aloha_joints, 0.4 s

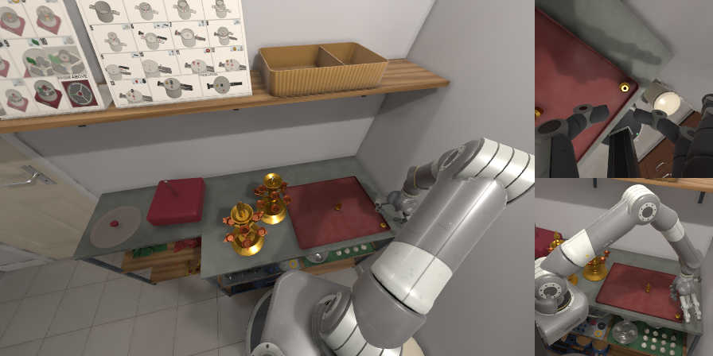R joints 26 48 2 92 -23 49 87, 586 -269 109, -6 -8 -100, -45 -89 10, 36, tips 0 -35 161, 30 123 158, 0 24 159, -30 123 158. Torso joints 843. Base. Head 18 50. Camera 13 179 908, 61 19 -77, 30 -95 0
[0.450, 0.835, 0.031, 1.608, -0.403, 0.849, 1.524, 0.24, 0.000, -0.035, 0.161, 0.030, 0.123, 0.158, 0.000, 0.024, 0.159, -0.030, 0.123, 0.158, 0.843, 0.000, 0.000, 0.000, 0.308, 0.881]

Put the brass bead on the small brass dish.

[0.466, 0.956, 0.025, 1.551, -0.397, 0.760, 1.609, 0.23, 0.000, -0.029, 0.158, 0.030, 0.125, 0.157, 0.000, 0.028, 0.160, -0.030, 0.125, 0.157, 0.844, 0.000, 0.000, 0.000, 0.307, 0.880]
